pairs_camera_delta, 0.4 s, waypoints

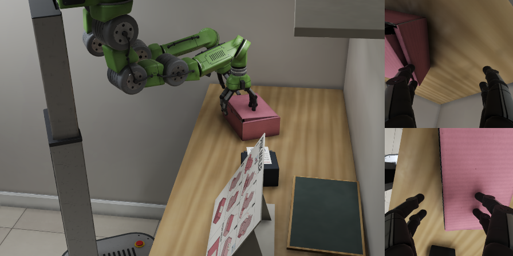R 181 -78 2146, 3 88 48, 96 -16 23, 99, tips 18 -56 147, 18 59 147, -18 58 146, -18 -56 147. L 180 -177 2363, 45 78 43, -38 -27 89, 126, tips 18 75 147, 18 -74 147, -18 -74 146, -18 74 147. Base. Camera 1931, -3 -88 -48

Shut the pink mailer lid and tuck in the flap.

R: position x=-2 y=+8 z=+3 rotation rx=-2.0 ry=-3.5 rz=+6.5 grip=-8 thumb thumb_x=+0 thumb_y=+0 thumb_z=+0 index index_x=+0 index_y=-7 index_z=+0 middle middle_x=+0 middle_y=-6 middle_z=+1 ring ring_x=+0 ring_y=+0 ring_z=+0 | L: position x=-2 y=+6 z=+4 rotation rx=+1.8 ry=-0.6 rz=+0.6 grip=-7 thumb thumb_x=+0 thumb_y=+0 thumb_z=+0 index index_x=+0 index_y=+13 index_z=+5 middle middle_x=+0 middle_y=+0 middle_z=+1 ring ring_x=+0 ring_y=+0 ring_z=+0 | base forward=+0 left=+0 turn_left=+0.0
